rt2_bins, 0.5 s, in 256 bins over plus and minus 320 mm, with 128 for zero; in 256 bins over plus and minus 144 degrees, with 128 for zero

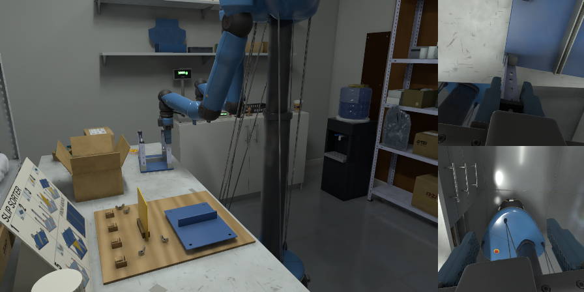R 260 -442 187, 0 0 -100, -78 -62 0, 94. L 412 -113 158, 0 1 -100, 29 -96 -1, 28. Base. Camera 134 1400 573, 1 -96 -28, -100 -1 0

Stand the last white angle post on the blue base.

0 128 128 128 128 128 128 0 128 128 121 128 128 128 254 128 128 128
